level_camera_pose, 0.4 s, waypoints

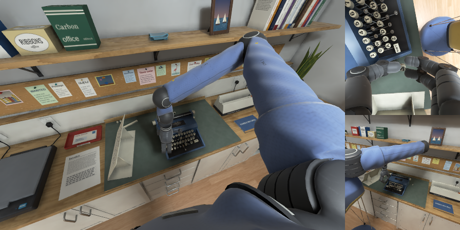R -35 667 393, 0 100 0, 1 0 -100, 7, tips 0 -15 158, 15 13 159, -15 15 160. Base. Head -20 45. Camera 813, 0 71 70, 100 0 0
R491667348500600500501500400007t500500500i500500500m500500500 B500500500 E500500

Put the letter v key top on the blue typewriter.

R514677357500600500430500429004t500502499m500497499
